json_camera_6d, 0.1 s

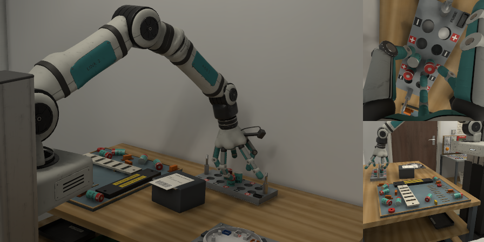R 174 155 1684, 20 93 30, -94 27 -20, 63, tips 0 -38 146, 108 -35 134, 23 32 147, -23 33 147, -104 -34 137. Base. Camera 644, 4 -97 -26
{"arm": {"position": [0.174, 0.155, 1.684], "rotation": [0.267, 0.245, -0.932, -0.943, 0.266, -0.200], "gripper": 0.063, "thumb": [0.000, -0.038, 0.146], "index": [0.108, -0.035, 0.134], "middle": [0.023, 0.032, 0.147], "ring": [-0.023, 0.033, 0.147], "little": [-0.104, -0.034, 0.137]}, "base": [0.000, 0.000, 0.000]}

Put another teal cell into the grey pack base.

{"arm": {"position": [0.147, 0.123, 1.676], "rotation": [0.293, 0.241, -0.925, -0.939, 0.254, -0.231], "gripper": 0.063, "thumb": [0.000, -0.039, 0.146], "index": [0.111, -0.036, 0.131], "middle": [0.023, 0.031, 0.147], "ring": [-0.023, 0.032, 0.147], "little": [-0.109, -0.035, 0.133]}, "base": [0.000, 0.000, 0.000]}
